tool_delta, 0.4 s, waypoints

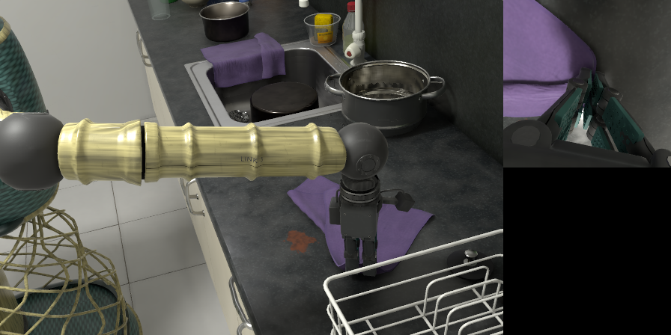R 116 747 819, 1 100 1, -25 1 -97, 3. Camera 1677, -5 54 84, 100 10 0

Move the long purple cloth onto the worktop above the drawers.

R498496497500500500497
